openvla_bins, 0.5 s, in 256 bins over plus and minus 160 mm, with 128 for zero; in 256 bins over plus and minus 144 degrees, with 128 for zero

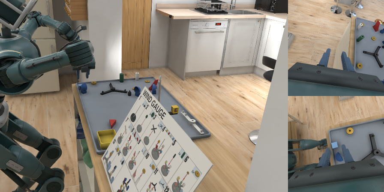R -321 -105 1479, -21 60 78, 94 -10 33, 36. L -317 -247 1679, 61 61 51, 32 40 -86, 36. Base. Camera 1450, 4 -91 -41

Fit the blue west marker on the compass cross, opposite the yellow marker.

117 125 139 128 127 127 84 128 128 128 128 128 128 83 128 128 128
